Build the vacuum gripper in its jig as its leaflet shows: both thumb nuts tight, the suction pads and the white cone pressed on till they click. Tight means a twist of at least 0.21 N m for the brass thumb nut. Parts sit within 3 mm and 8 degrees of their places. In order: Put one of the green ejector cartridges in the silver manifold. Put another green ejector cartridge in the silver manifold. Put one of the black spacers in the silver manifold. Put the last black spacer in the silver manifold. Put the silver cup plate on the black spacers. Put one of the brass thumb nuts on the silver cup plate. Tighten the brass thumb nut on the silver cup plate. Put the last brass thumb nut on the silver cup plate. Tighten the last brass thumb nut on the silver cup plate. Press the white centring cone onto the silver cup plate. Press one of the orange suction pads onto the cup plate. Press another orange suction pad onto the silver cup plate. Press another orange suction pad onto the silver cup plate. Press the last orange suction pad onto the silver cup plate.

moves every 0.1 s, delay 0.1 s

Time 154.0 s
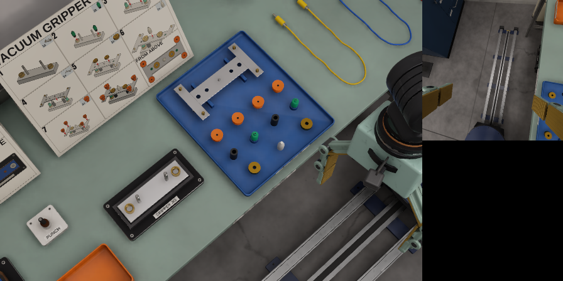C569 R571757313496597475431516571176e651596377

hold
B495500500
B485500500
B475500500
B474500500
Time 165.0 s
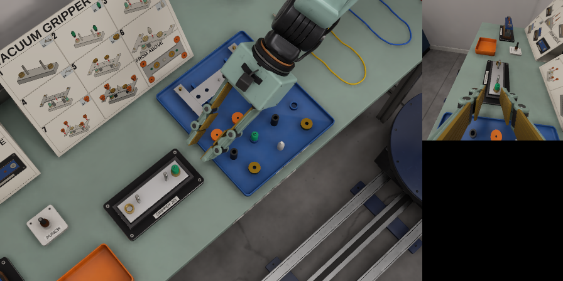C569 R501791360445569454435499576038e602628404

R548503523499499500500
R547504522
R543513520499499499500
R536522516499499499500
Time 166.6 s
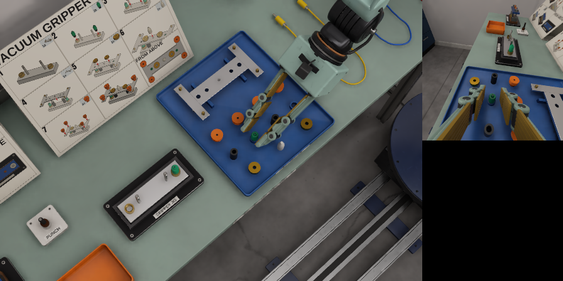C569 R529810374444568452435500576038e594635415

hold
hold
R500500500500500500462
hold
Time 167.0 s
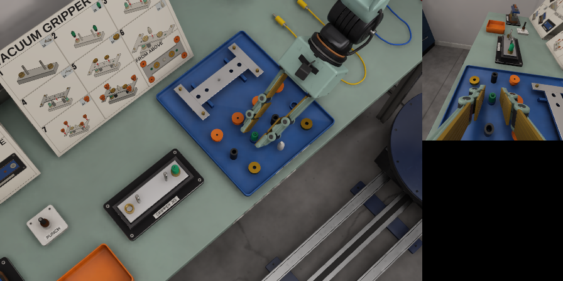C569 R529811374444568452435500576038e594636415

hold
hold
hold
hold
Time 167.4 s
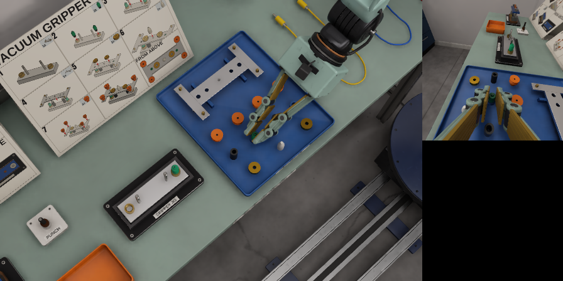C569 R529811374444568452435500576015e594636415

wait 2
R500488500
R500475500
R500462499
R495456497
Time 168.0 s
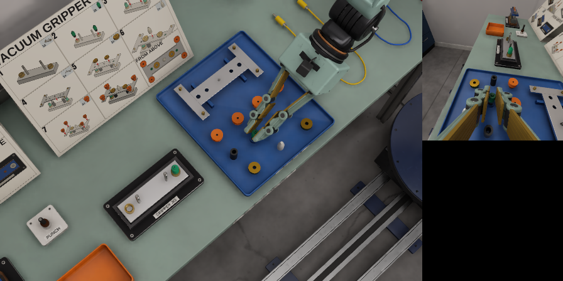C569 R529805374444568452435500576015e598632415

R483459489
R470470481
R460486474
R456495473
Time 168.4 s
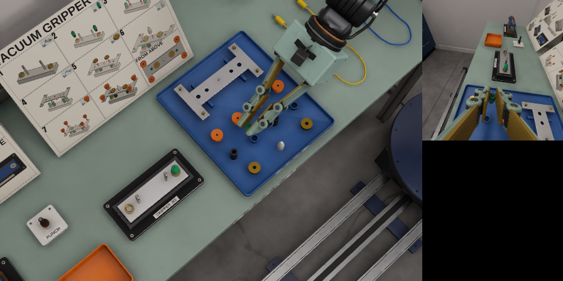C569 R522789370445569452434500576015e610620412

R455500472
R455501472
R456500471
R456501471
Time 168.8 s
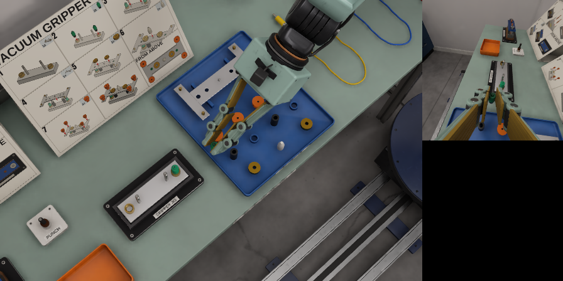C569 R502788358446569452434501575015e605626404

R456501471
R455501472
R455501471
R455500471
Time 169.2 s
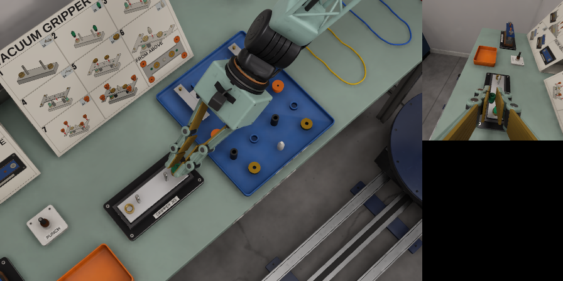C569 R483788346446569452434500575015e597634397

R456501472
R459500473
R467500478
R478500485
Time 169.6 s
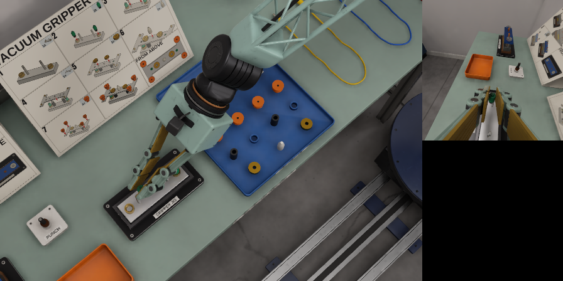C569 R464789334446569452434500575015e590644390

R489500493
hold
R500501500
hold
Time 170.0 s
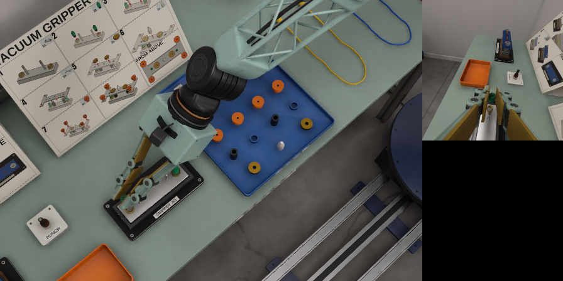C569 R457788330444568452435500576015e587648388

R501503500
R500512500
R500521499
R499526499
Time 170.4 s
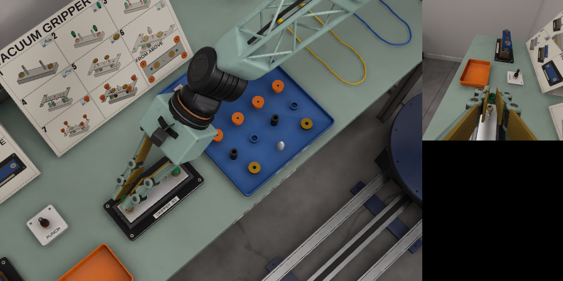C569 R458790330444568452435500576015e586649388

R500523500
R500518501
R500512500
R500510500
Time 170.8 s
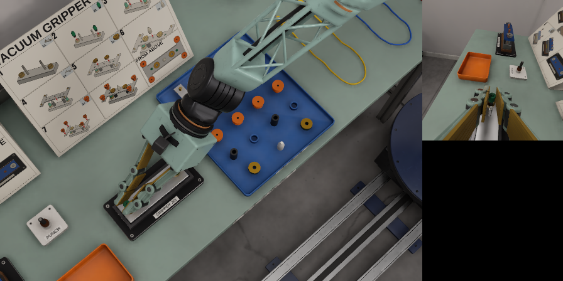C569 R457800330444568452435500576015e582655387

R500511500
R500507500
hold
hold
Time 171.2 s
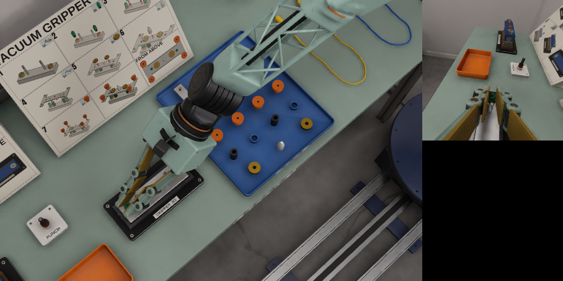C569 R457804330444568452435500576015e581658387

hold
R500500500500500500510
hold
hold
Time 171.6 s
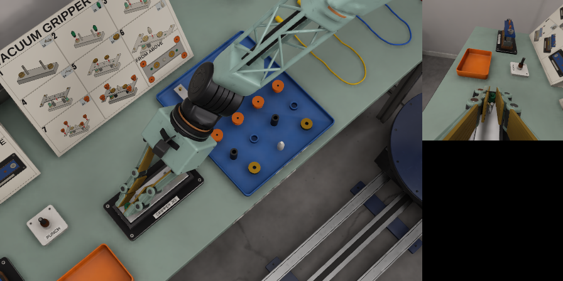C569 R457804330444568452435500576015e581658387

hold
hold
hold
R500490500500500500512
R502478501
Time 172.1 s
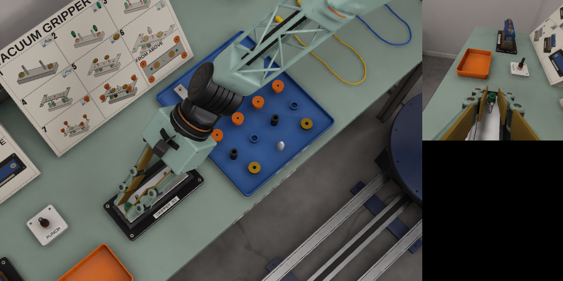C569 R457804330444568452435500576026e581658387

R510469505
R519470511
R531480517
R539493522
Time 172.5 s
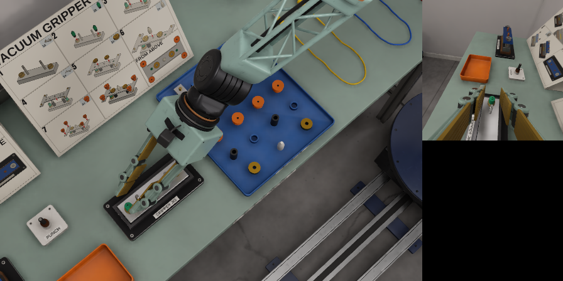C569 R462793332444568452435499576038e587648389

R543501525
R544502526
R544501525500499498500
R544502524
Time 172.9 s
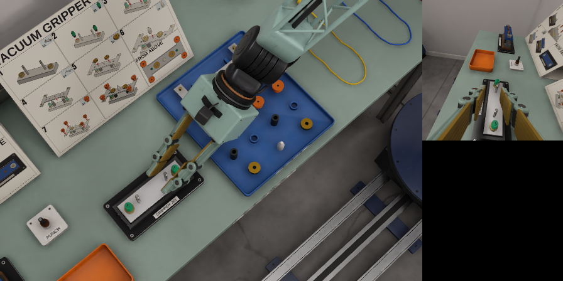C569 R480790343443567453435499576038e595637395

R544503524
R544504524
R544507524
R542510524
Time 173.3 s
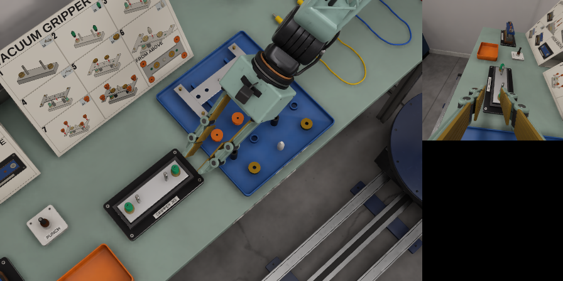C569 R499791353443567453435499576038e601629401

R537519521
R530526517
R518526510
R508522504
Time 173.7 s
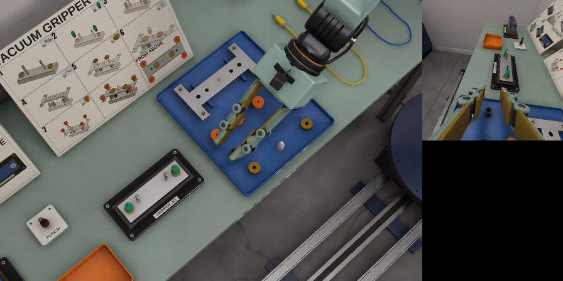C569 R515798362443567452435499576038e601629406

R502513501
hold
R500500500
hold
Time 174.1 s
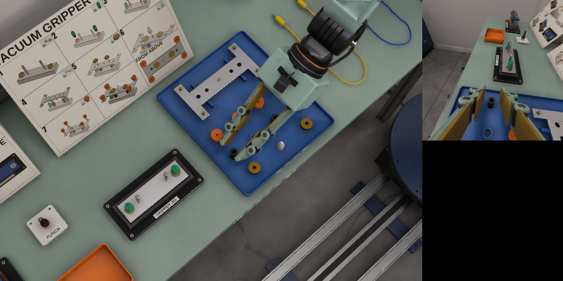C569 R517804363444568452435500576038e597633407

hold
R501500500
R500504500
R499511500
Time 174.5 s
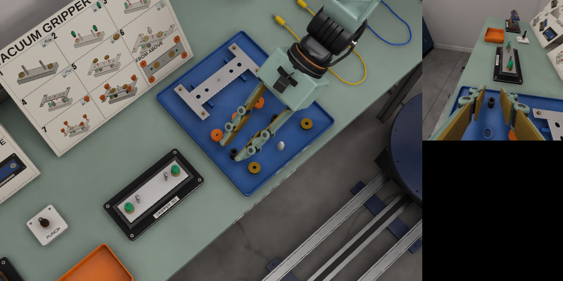C569 R517804363445568452435500576038e597633407

R499516499
R500517499
R500513500
hold
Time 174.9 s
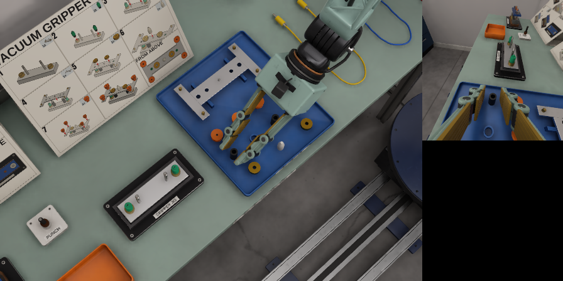C569 R517811363445568452435500576038e593638406

hold
hold
hold
R500500500501500500462
hold
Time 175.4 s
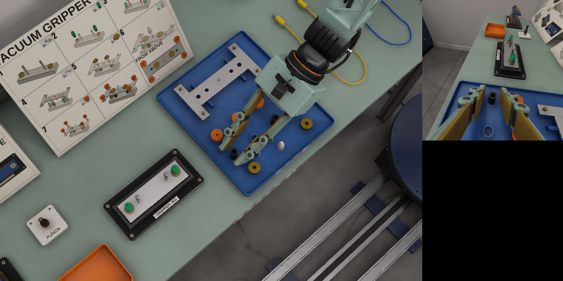C569 R516811363445568452435500576038e592639406

hold
hold
hold
hold
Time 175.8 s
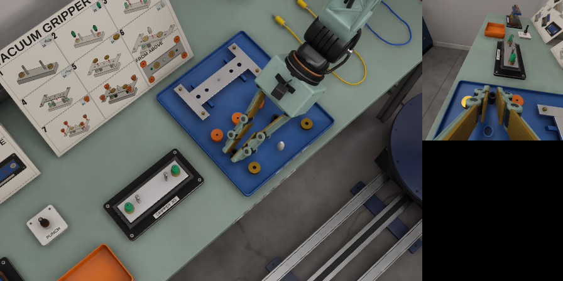C569 R516811363445568453435500576017e592638406

hold
hold
R500490500
R500479500
R501466500500500499500
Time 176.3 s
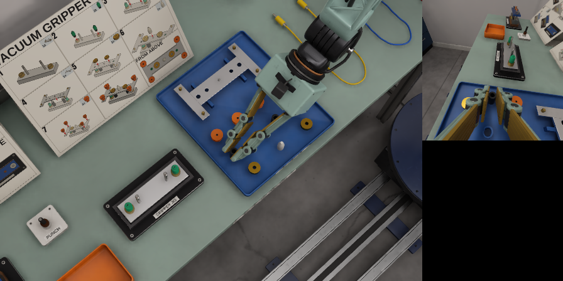C569 R516808363444568453435499576017e593637406

R498460498
R488460494
R475466490
R464481485
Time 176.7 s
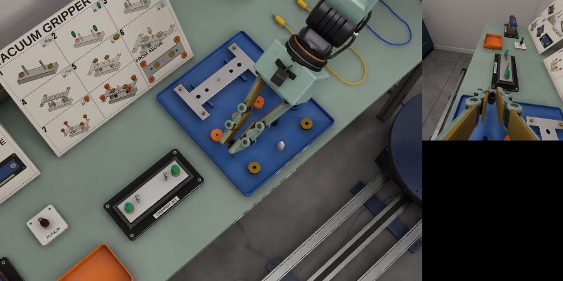C569 R513792362445569453435500576017e604626406

R458493482
R455500481499501502500
R456500481
R458500482
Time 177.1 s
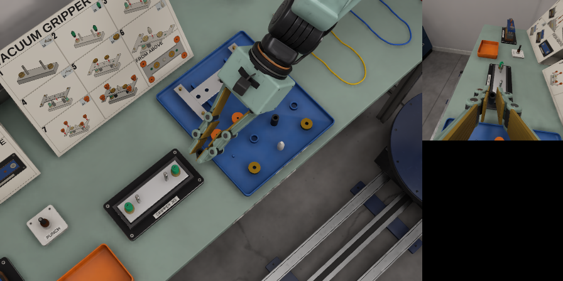C569 R495789354446570452434501575017e602628402

R460502483
R469501487
R479500491
R490499495
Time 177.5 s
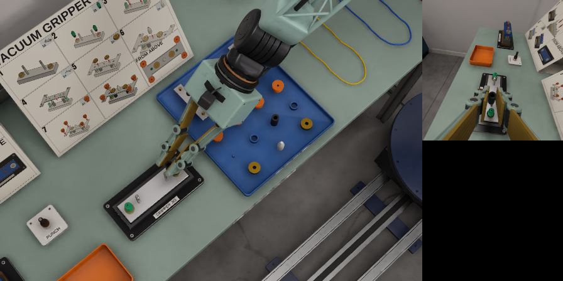C569 R479789348446569453435500576017e596635399

hold
hold
hold
R500506500
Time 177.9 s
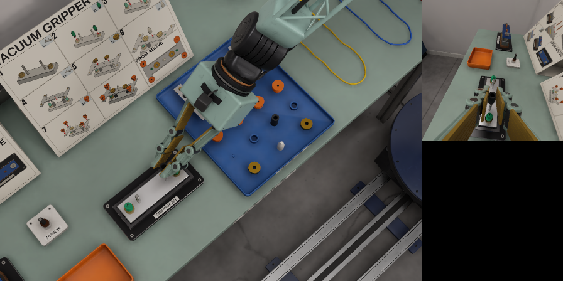C569 R478789347444568453435500576017e595636398

R500511500
R499513500
R500512500
R500518500
